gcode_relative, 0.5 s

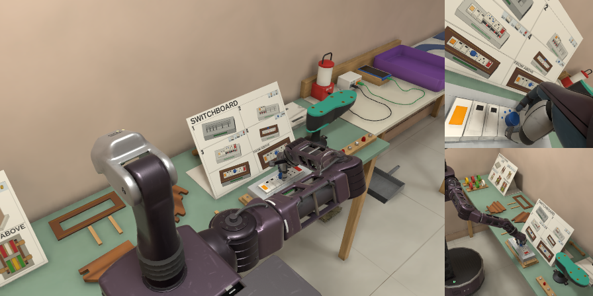R 355 -626 863, 1 -2 -100, 85 -53 2, 17, tips 12 18 105, 13 60 105, 6 36 61, -9 34 54, -18 33 49. Base. Camera -277 138 1713, 62 -50 -60, -64 -77 -2

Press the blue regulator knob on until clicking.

G91 G1 X13.6 Y-8.7 Z10.4 A1.0 B0.5 C-0.1 S17.3
